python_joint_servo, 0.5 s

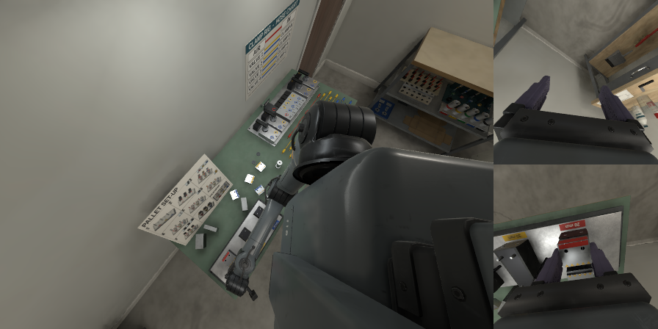R joints 2 -2 -70 77 -7 -80 103, 171 126 92, 0 0 -100, 44 90 0, 52. L joints -20 -6 22 130 21 -84 -38, 337 423 304, 36 22 -91, -14 97 18, 94. Torso joints 740. Base. Head -80 69. Camera 170 -55 997, 6 -36 -93, -98 -17 0
right.servo_j([0.032, -0.032, -1.228, 1.352, -0.118, -1.392, 1.803])
right.gripper.move(0.052)
left.servo_j([-0.347, -0.112, 0.383, 2.270, 0.365, -1.473, -0.659])
left.gripper.move(0.094)
torso.move(0.740)
base.move(0.000, 0.000, 0.000)
head.move(-1.397, 1.200)

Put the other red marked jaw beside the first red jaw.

right.servo_j([0.031, -0.032, -1.228, 1.355, -0.117, -1.395, 1.803])
right.gripper.move(0.067)
